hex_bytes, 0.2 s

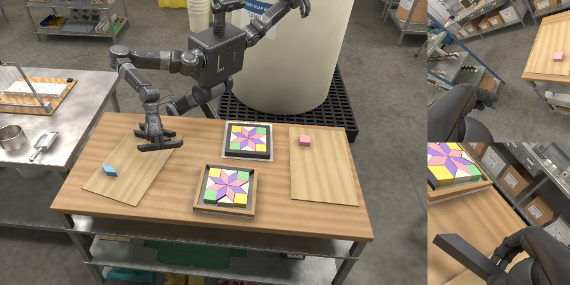R -246 996 1051, 0 100 1, 18 1 -98, 14, tips 15 33 124, 23 62 125, 6 61 126, -10 42 56, -22 42 51. L 397 649 1635, 0 100 0, -67 0 74, 96, tips 15 12 123, 21 -106 124, 4 -106 125, -13 -107 122, -28 -104 102. Base. Camera 1100, -1 69 73, 100 1 0

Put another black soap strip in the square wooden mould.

8C391D8037E780763DFED800800800800800800800800800800800800800800800800800800800800800000800800800800800800800800800800800800800800800800800800
